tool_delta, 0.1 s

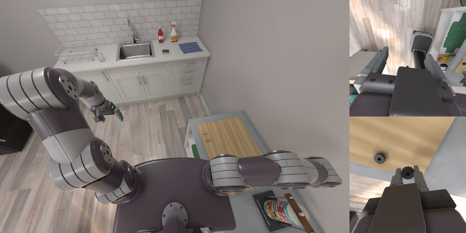R 377 913 62, 1 100 0, 64 0 -77, 31. L -357 563 357, 0 100 0, 100 0 6, 94. Base. Camera 995, 0 83 55, 100 0 0

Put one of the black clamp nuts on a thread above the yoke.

R516525457500500508490 L500500500500500500500 B500500500
